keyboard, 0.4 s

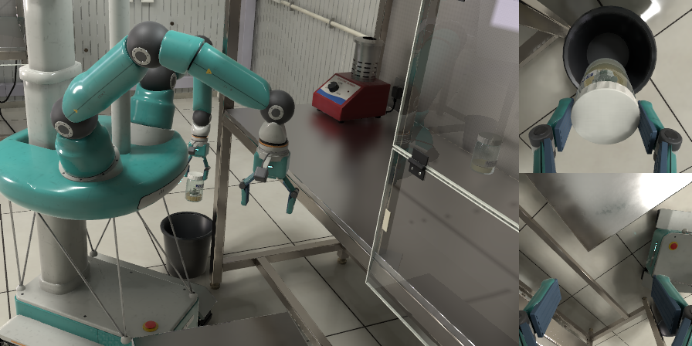R 71 622 1137, 0 100 0, -98 0 22, 90. L -163 1005 2045, -4 98 -17, -97 0 25, 63. Camera 1414, 4 43 90, 100 -9 0

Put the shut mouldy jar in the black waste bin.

R> f36 L> f36 x18
